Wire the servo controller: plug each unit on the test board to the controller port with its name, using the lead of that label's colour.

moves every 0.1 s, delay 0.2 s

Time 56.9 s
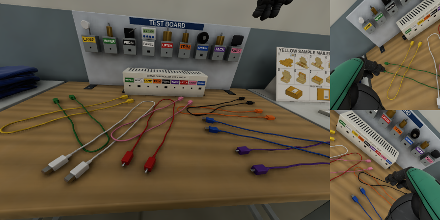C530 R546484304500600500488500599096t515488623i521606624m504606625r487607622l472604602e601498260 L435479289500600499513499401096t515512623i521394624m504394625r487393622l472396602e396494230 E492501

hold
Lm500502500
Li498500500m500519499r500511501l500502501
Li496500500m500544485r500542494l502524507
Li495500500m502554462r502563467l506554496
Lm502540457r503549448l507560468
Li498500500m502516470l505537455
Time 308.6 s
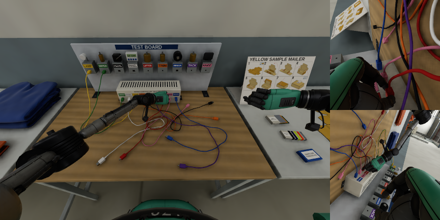C547 R590581346470537588407507465012t515528624i515566625m507544574r490540566l478539560e629537235 L496628393500560580400499501003t518466624i516442625m507455563r490456555l478458551e430578287 E500543

L497500504501500500500
hold
hold
L497501506500502505500
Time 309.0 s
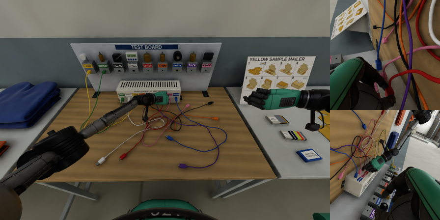C547 R590581346470537588407507465012t515528624i515566625m507544574r490540566l478539560e629537235 L496629393500559581400499501003t518466624i516442625m507455563r490456555l478458551e430578287 E500543

L496502508500505509500
L496498509501504507500t500468485
L495496510501501504500
L495499510500500502500
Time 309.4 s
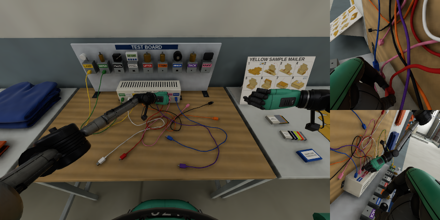C547 R590581346470537588407507465012t515528624i515566625m507544574r490540566l478539560e629537235 L496629394500559580401491507002t519466624i516442625m507455563r490456555l478458551e432576289 E500543

L496503509t501467484i507534481
L496501509
L496497509
hold
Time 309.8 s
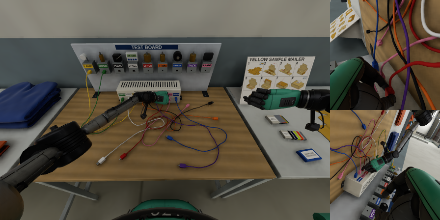C547 R590581346470537588407507465012t515528624i515566625m507544574r490540566l478539560e629537235 L496629394500560580401489508002t519466624i516442625m507455563r490456555l478458551e432575290 E500543

L495501508
L496502507
hold
hold
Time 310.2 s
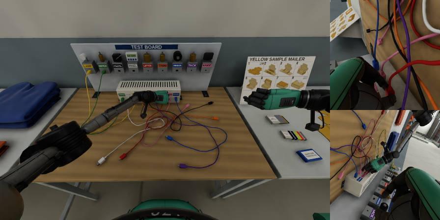C547 R590581346470537588407507465012t515528624i515566625m507544574r490540566l478539560e629537235 L496629394500560580401489508002t520466624i516442625m507455563r490456555l478458551e432575289 E500543

hold
L498500503t500475489i505527487
L500500501500500500500t500491497i502510497
L501500501t500501500i500499500
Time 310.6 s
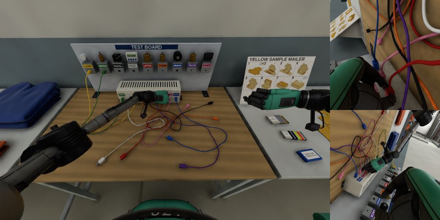C547 R590581346470537588407507465012t515528624i515566625m507544574r490540566l478539560e629537235 L496629394500560580401489508002t520466624i516442625m507455563r490456555l478458551e433575290 E500543

hold
Lt500501500i499498500
L500499500t500501500i500498500
L500494495t499504500i500495500m500500502r500501501l500501501
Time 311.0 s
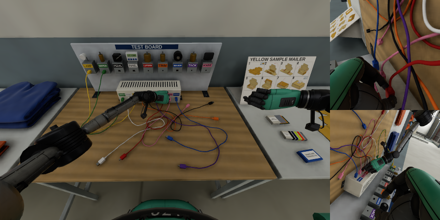C547 R590581346470537588407507465012t515528624i515566625m507544574r490540566l478539560e629537234 L496628394500560580401489508006t520468624i516440626m507455563r490456555l478458551e433575289 E500543

L500489489t497505500m500499504r500504503
L499486484t496504500i499497500m500500505r500502504l500501504
L499485482t497501500m499502507r500499506l501501504
L500486477500498499500t498499500r500500506l501501506
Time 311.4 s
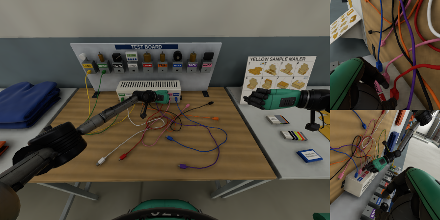C547 R590582346470537588407507465012t515528624i515566625m507544574r490540566l478539560e629537234 L496625391500560580401489508013t518473624i516435626m507454566r490459557l478459552e429575288 E500543

L501488472500497498500m500501504
L500488466500496498500m500500502r500502503l500501504
L500487463500496498500m500500502r500500502l500500502
L500488466500496498500m500500502r500500502
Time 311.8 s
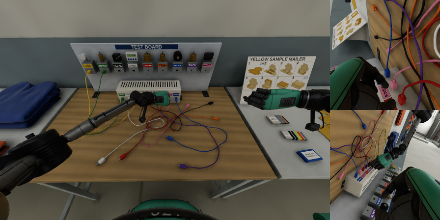C547 R590581346470537588407507465012t515528624i515566625m507544574r490540566l478539560e629537234 L496620382499560580401490506012t516473624i515434626m506457572r490459564l479460558e420577283 E500543

L500491473499496499500l501500500
L500495485
L500498495
L500501500500500500500
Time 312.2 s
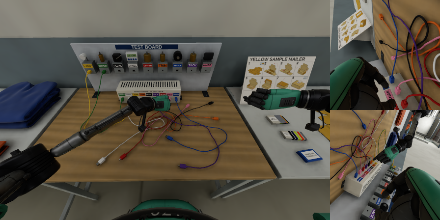C547 R590581346470537588407507465012t515528624i515566625m507544574r490540566l478539560e629537234 L496615367495560580400493499012t516472624i515435626m506457574r490460566l479461559e413582275 E500543

hold
R498500501500501500500t500498500i500502500 L498498499
R490505506499505501500 L488491496501502500500
R481511512498510501500 L475483494501503500500
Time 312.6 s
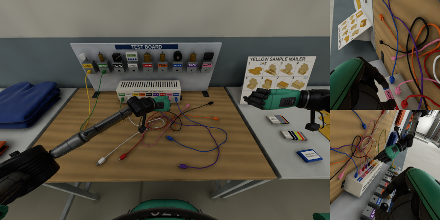C547 R590581346470537588406507465012t515528624i515566625m507544574r490540566l478539560e629537234 L496615366495560580400493499012t516472624i515435626m506457574r490460566l479461559e413582274 E500543

R472516518497515502500 L464476492501504499500
R466519522496518502500 L458472490501505499500
R464520523496519502500 L456470490502505500500
R465520523496519502500 L456469490502505500500
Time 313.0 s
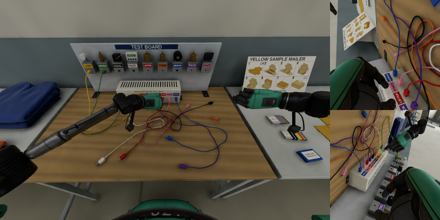C547 R583586351482539590403504478014t515526624i515568625m507544574r490540566l478539560e629537237 L487609364498559581400493503012t516472624i515435626m506457574r490460566l479461559e402577271 E500543

R465520524496519502500 L456469489502506499500
R465521523496519501500 L455469490502506499500
R464521523495519501500 L454469490501505500500
R464519524495519501500e479523541 L454469490501505500500
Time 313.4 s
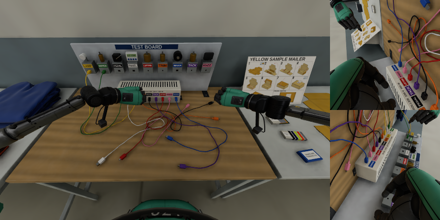C547 R567596363508546589400501509014t515526624i515568625m507544574r490540566l478539560e626538251 L466594358506556583401494512012t516472624i515435626m506457574r490460566l479461559e386563262 E500543

R464519525495519501500e473524543 L455470490502506500500
R464520525495519501500 L455470490502506500500
R464520525495519500500 L455469490501505499500
R465520525494518500500 L455469490501505499500
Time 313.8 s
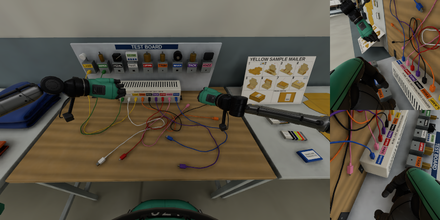C547 R553605374531553579407501536014t515526624i515568625m507544574r490540566l478539560e617547268 L447581354513554583402493519012t516472624i515435626m506457574r490460566l479461559e377550250 E500543

R466519525494518500500 L455469490502505500500
R468520523495517500500 L455469489502506500500
R476523516497512500500 L457470490502506500500
R486526510498507500500 L460472491502505499500
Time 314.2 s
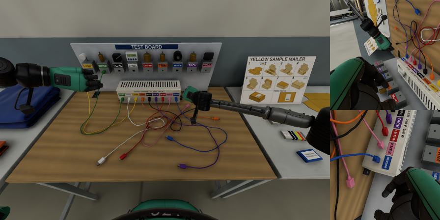C547 R539614384551559563420505560014t515526624i515568625m507544574r490540566l478539560e599556286 L428568349519552583404493527012t516472624i515435626m506457574r490460566l479461559e373538239 E500543

R494527505e480511505 L467476492502504499500
R498525501e488509501 L476482494501503500500
R500515500501500500500e495506500 L487491497
L495497499
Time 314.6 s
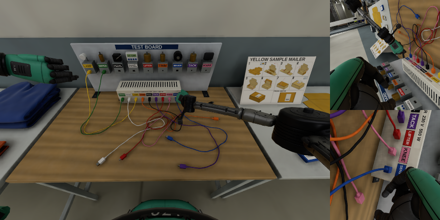C547 R534626387557561556426507567014t515526624i515568625m507544574r490540566l478539560e584562292 L413557345526549583406494533012t516472624i515435626m506457574r490460566l479461559e372530233 E500543

hold
hold
hold
hold
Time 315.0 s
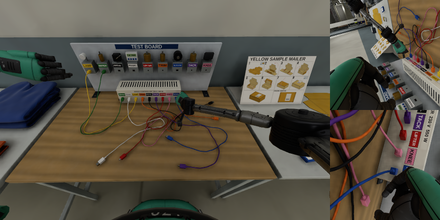C547 R534628387556560556426507567014t515526624i515568625m507544574r490540566l478539560e583563292 L410555345526550583406493534012t516472624i515435626m506457574r490460566l479461559e372529232 E500543

R501500499
hold
hold
R500499500
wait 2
R502506502
R503512505
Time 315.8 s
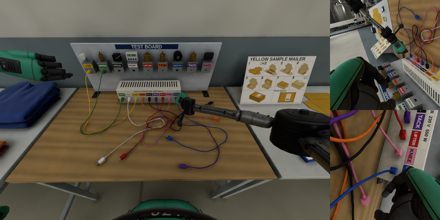C547 R534628387556560556426507567014t515526624i515568625m507544574r490540566l478539560e583563292 L411555345526550583406493534012t516472624i515435626m506457574r490460566l479461559e372529233 E500543

R503515505
R502515504
R503515503 L500500500
R503514503
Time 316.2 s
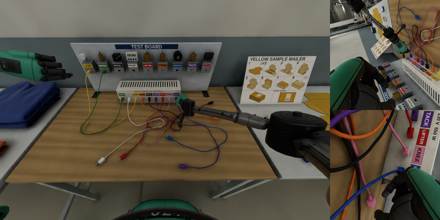C547 R535633389557560556426507567014t515526624i515568625m507544574r490540566l478539560e581565292 L411555345526550583406493534012t516472624i515435626m506457574r490460566l479461559e372529232 E500543

R502508502
hold
Rt500499501
hold
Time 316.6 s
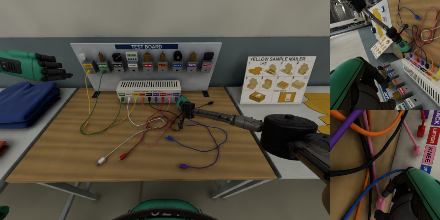C547 R536638390556560556426507567014t515526624i515568625m507544574r490540566l478539560e579568291 L411555345526550583406493534012t516472624i515435626m506457574r490460566l479461559e372530233 E500543

Rt500502500i500498500
Rt500506500i500496500
R500501500
R500501500500499500500t500504500i500496500
Rt500503500i500496500
Rt500504499i500496499
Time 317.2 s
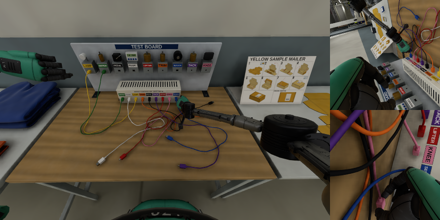C547 R536638390556560556426507567008t515531624i515564625m507544574r490540566l478539560e579568291 L411555345526550583406493534012t516472624i515435626m506457574r490460566l479461559e372530233 E500543

Rt501516495i502485495m500500498r500500498l501500498
Rt503526490i505476490m500500497r500500497
Rt503529488i505473488m500500497r500500497l501501497
Rm500500497r500500497
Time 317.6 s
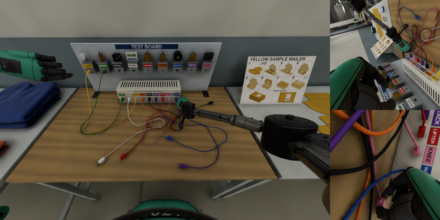C547 R536638390556561557425507566003t515534624i516560625m507544573r490540565l479539559e579568291 L411555345526550583406493534012t516472624i515435626m506457574r490460566l479461559e372530233 E500543

R500499500t503526489i504475489m500500497r500500497l501500498
R500494500t503523491i504478491m500500497r500500497l500500498
R500488499t503519493i502481493m500500497r500500497l500500498
R500484499t504515495i496485494m500500497l500500498
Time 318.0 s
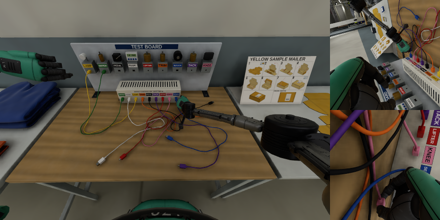C547 R536637390556560557425507566001t514536624i519560625m507544569r490540561l479540556e579568291 L411555345526550583406493534012t516472624i515435626m506457574r490460566l479461559e372530233 E500543

R500480501t506510497i493489496m500500497r500501497l500501498
R500480501t506507498i497490497m500500497l500501498
R501483500t504506499i499492498
R500489500t503505499i500494498m500501499r499502500l500501499
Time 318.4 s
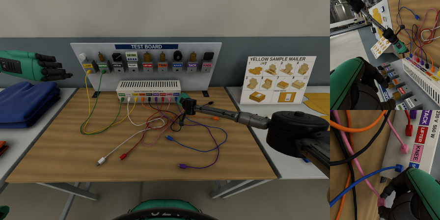C547 R536630390556560557425507566002t512536624i517561625m507544565r490540558l479540553e582565291 L411555345526550583406493534012t516472624i515435626m506457574r490460566l479461559e372530233 E500543

Rt501504499i500495498m500500501l500500501
Rt501504499i501497499m500500503r500501502
Rt500503499m499499504r500499503l501499503
Rm499500504r500499503
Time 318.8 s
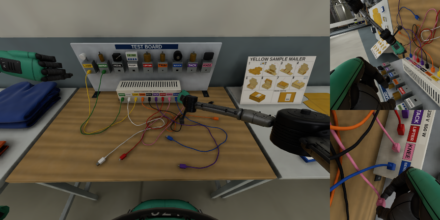C547 R536627390556560557425507566004t514534624i515561625m507544564r490542557l478541552e583563292 L411555345526550583406493534012t516472624i515435626m506457574r490460566l479461559e372530233 E500543

Rt499504499i500496499e499507497
Rt499506499i500494499m500500501e499517492
R500500499t500507498i501493498m500500499r500500499e498523488
Rt501506498m500500498l500500499e496524487
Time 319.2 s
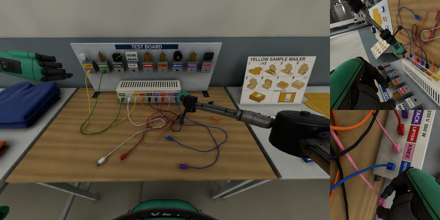C547 R536627390556560557425507566004t513534624i516562626m506544569r490541561l479540555e583564291 L411555345526550583406493534012t516472624i515435626m506457574r490460566l479461559e372530233 E500543

Rt501504499i501495499e494524487
Rt501503499i500497499m501500500e492524487
R499500500500500500500m500500501r500500501l500500501e490523487
Rt501503499i500497499m500500502r500500502e488522487
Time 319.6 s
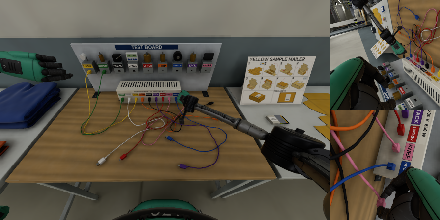C547 R536627390556561557425507566004t513534624i516561626m506544567r490541560l478540554e582574286 L411555345526550583406493534012t516472624i515435626m506457574r490460566l479461559e372530233 E500543

Rm500500502l501500502e486522486
Rt501507498i501494498l501500501e484521486
Rt501509498i501492498m500500499r500500499l501500499e481519486
Rt500510497i501491497m500500497r500500497l500500498e479518486
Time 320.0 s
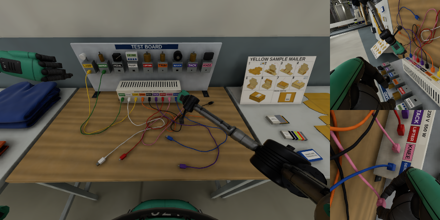C547 R536627390556561556425507566004t513534624i516561626m507544569r490541561l479540556e577584280 L411555345526550583406493534012t516472624i515435626m506457574r490460566l479461559e372530233 E500543

R503494499500498500500t501517494i502483494e489513488
R509481498500493500500t504528488i505472487m500500498r500501498l500501498e511503493
R516466497500488501500t506534483i507466482m500501498r500501498
R522457495500485501500t506534483m500501498l500501498
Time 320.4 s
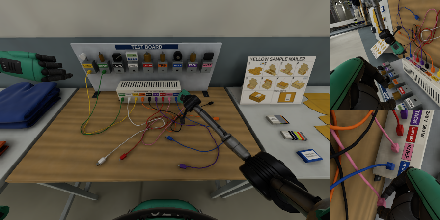C547 R537625390554561558424507564002t512536624i515561625m507544567r490541559l478540554e570591274 L411555345526550583406493534012t516472624i515435626m506457574r490460566l479461559e373529233 E500543

R527454494501483502500m500501498r500501498
R531454493501482502500m500500498
R534456493500481502500
R536457493500481502500
